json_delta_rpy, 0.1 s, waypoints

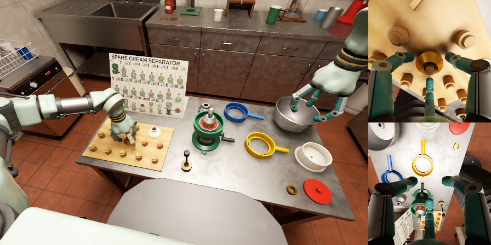R 503 -299 1070, 0 0 -100, -89 45 0, 54, tips 0 -35 147, 30 17 147, -30 17 146. L 457 349 798, 0 0 -100, 98 -20 0, 67, tips 0 41 147, 36 -21 147, -36 -20 146. Base. Head 11 50. Camera 102 15 1411, 63 12 -77, 19 -98 0

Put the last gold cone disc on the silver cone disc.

{"right": {"position": {"x": -0.3, "y": 0.0, "z": 0.2}, "grip": 0.37, "thumb": {"thumb_x": 0.0, "thumb_y": -0.1, "thumb_z": 0.0}, "index": {"index_x": 0.1, "index_y": 0.1, "index_z": -0.1}, "middle": {"middle_x": -0.1, "middle_y": 0.1, "middle_z": -0.1}}, "left": {"position": {"x": -0.1, "y": -0.1, "z": -5.9}, "rotation": {"roll": 0.0, "pitch": -0.1, "yaw": 0.0}, "grip": 0.46, "thumb": {"thumb_x": 0.0, "thumb_y": 0.2, "thumb_z": 0.0}, "index": {"index_x": -0.2, "index_y": -0.2, "index_z": 0.1}, "middle": {"middle_x": 0.4, "middle_y": 0.6, "middle_z": 0.1}}, "base": {"forward": 0.1, "left": 0.2, "turn_left": -0.1}, "head": {"pan": -0.3, "tilt": 0.0}}
